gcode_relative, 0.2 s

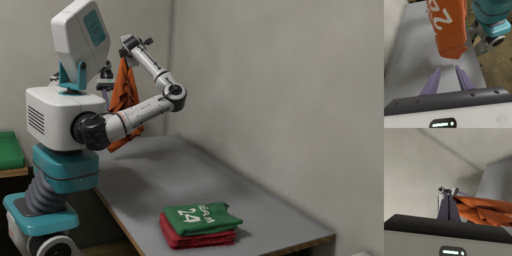R 418 212 534, 42 86 -28, 14 -37 -92, 2. L 471 426 244, -10 -63 -77, -99 16 0, 48. Base. Camera -509 -1384 725, 62 74 -27, 78 -63 8

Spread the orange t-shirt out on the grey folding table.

T1 G91 G1 X-0.2 Y-16.1 Z24.4 A0.6 B-1.4 C-1.0 S2.2
T2 G91 G1 X0.1 Y-3.7 Z2.4 A-2.1 B0.4 C-0.1 S48.2
